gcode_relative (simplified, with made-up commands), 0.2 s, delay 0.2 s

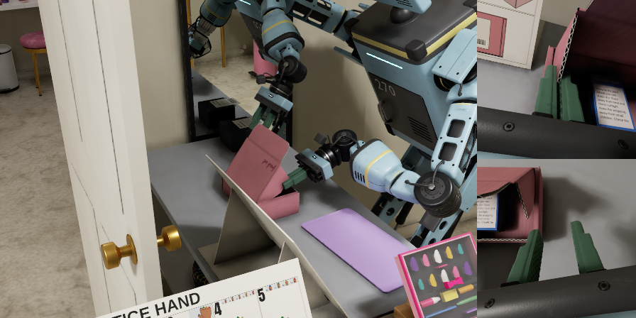R 510 -145 167, 61 5 -79, 26 -96 14, 32. L 539 98 101, 94 5 -33, 6 -100 0, 2. Base. Camera 1192 1344 875, -34 -83 -44, -92 40 -3

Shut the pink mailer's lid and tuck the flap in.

T1 G91 G1 X5.4 Y-0.6 Z14.2 A-4.1 B3.7 C5.5 S41.3
T2 G91 G1 X0.0 Y0.0 Z0.0 A0.0 B0.0 C0.0 S0.3
